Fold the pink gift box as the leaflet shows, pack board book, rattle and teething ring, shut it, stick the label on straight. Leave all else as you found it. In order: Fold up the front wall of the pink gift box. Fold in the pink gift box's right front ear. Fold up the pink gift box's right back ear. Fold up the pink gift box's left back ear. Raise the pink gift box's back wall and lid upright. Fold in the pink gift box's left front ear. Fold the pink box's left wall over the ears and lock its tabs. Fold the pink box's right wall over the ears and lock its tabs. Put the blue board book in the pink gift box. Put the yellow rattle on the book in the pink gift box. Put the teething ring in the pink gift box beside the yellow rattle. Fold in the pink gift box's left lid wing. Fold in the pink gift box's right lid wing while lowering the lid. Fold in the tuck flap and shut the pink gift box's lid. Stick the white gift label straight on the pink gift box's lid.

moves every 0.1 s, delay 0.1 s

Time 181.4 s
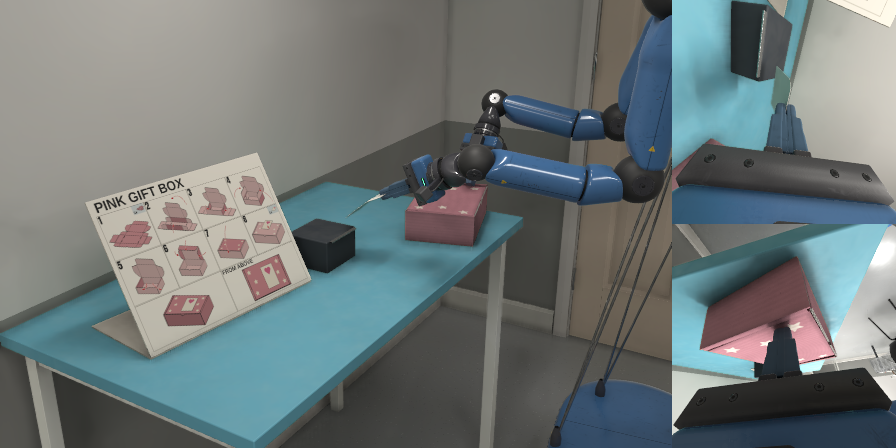C521 R579654728465581453580500440000e672613722 L520635656421542545463409521000e645617614

R497488499 L535500538500496500500
R494488500 L534500539500496500500
R489490501500501500500 L534501539500496499500
R483492501 L535501539501496499500
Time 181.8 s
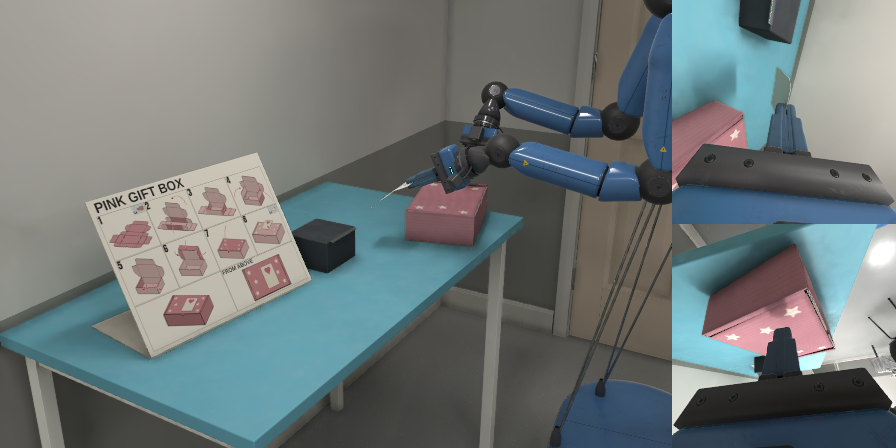C521 R578649728465581453580500440000e671612722 L536634673418542540462409519000e654616611

R481495500500502500500 L535500539501496500500
R480496500 L535499539500496501500
R480496500500502500500 L534499539500496500500
R480495501 L534500539500496500500
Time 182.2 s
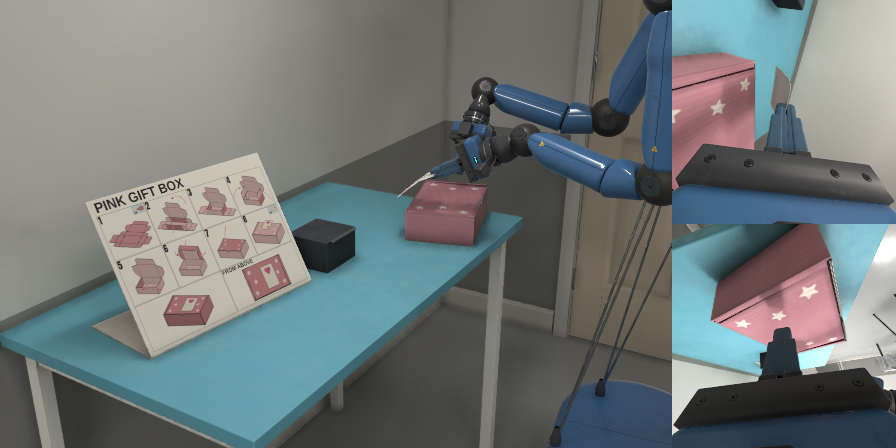C521 R570646728464581454579500439000e664610724 L552634691416542534461409516000e652616609

R481496501500502500500 L534500539500496500500
R483497501 L532502537500497499500
R486497500500501501500 L522511526500498499500
R490497500 L510518514
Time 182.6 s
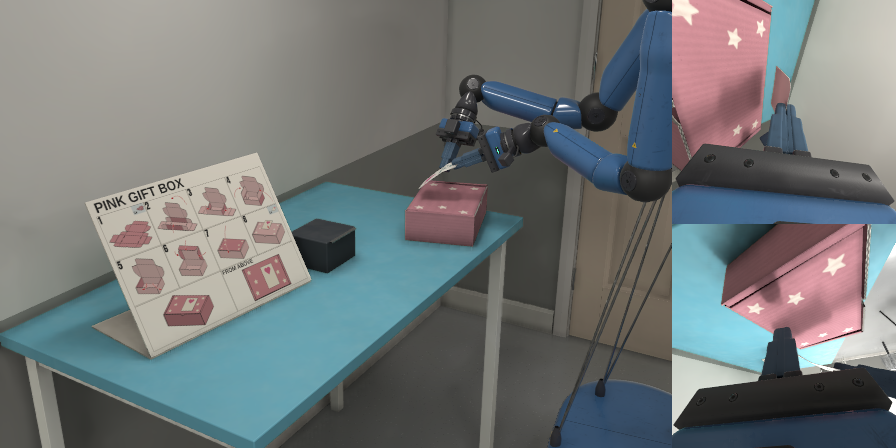C521 R562644728463581455577500436000e657607726 L567634708414542529460409514000e647616617

R495498500500501500500 L503513506501500500500
hold
hold
R500500500
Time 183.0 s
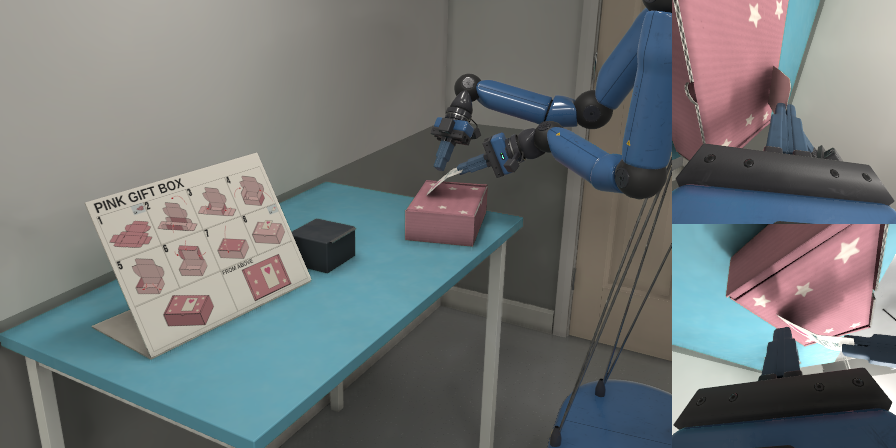C521 R559644728462581455576500436000e655606726 L570639712414542528460409513000e646616620

hold
hold
L501500499
L501499498
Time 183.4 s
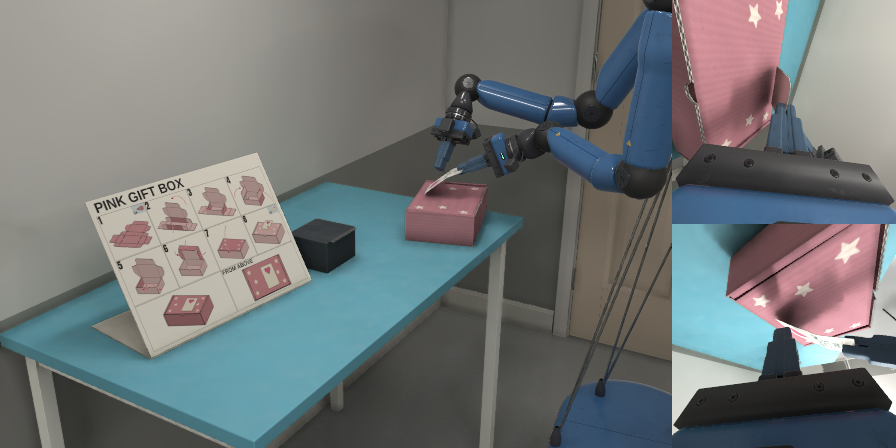C521 R559644728462581455576500436000e655606726 L570639712414542528460409513000e647616620

hold
hold
R497501493 L501507500
R494502485 L502514499
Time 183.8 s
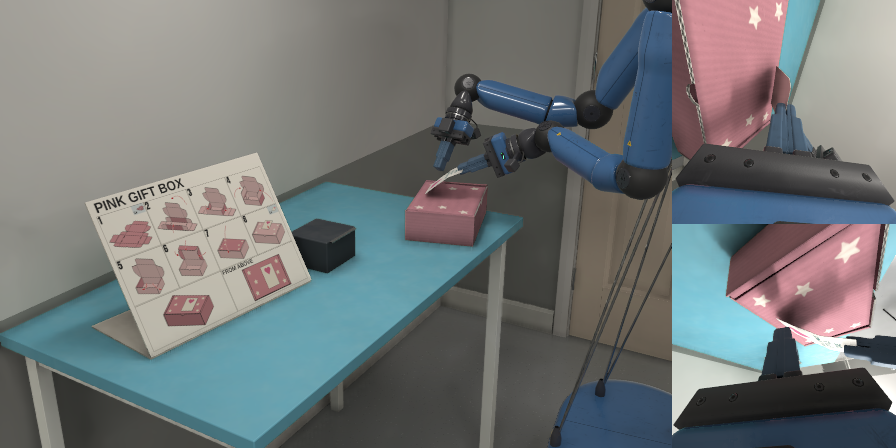C521 R559644728462581455576500436000e655606726 L570639711414542528460409513000e647616619

R491503479 L505517497
R489504475 L508517497
R489508475 L508517498
R491512480 L507517498
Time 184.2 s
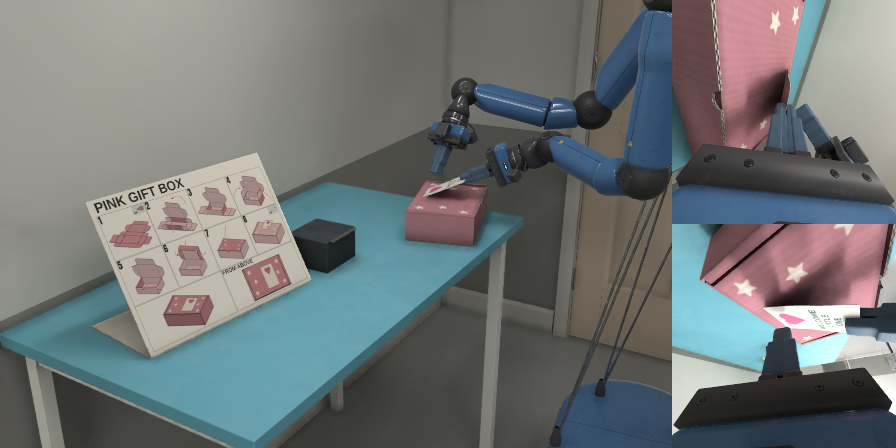C521 R555645720462581455576500436000e653605723 L572646711414542528460409513000e647616618

R495514489 L504517498
R499515497 L502514499
R501513500 L501508500
R501509500
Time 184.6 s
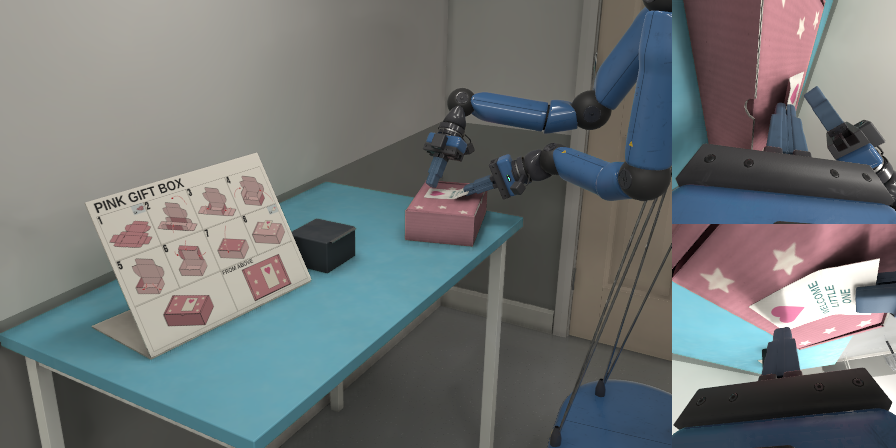C521 R552651714462581455577500436000e652605721 L574653710414542528460409513000e647616618

R500507500
R500507500 L501500500499500499513
hold
L501500500500500500500
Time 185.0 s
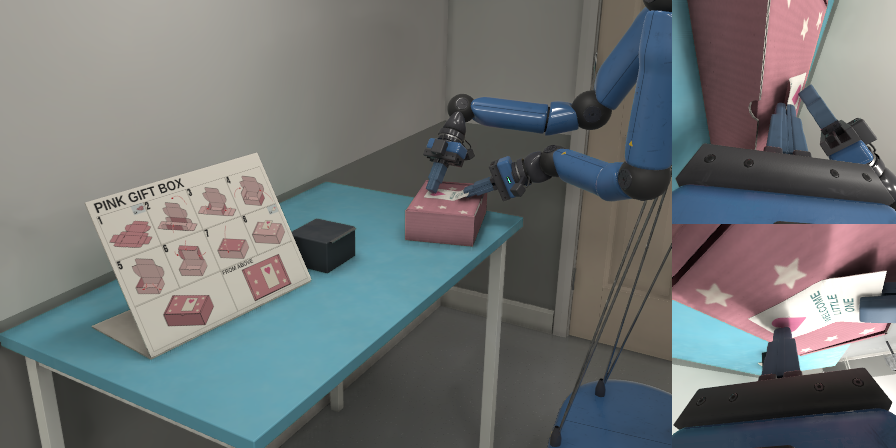C521 R553654714462581455577500436000e652605721 L574654710414542528460409513000e647616618

hold
hold
hold
hold
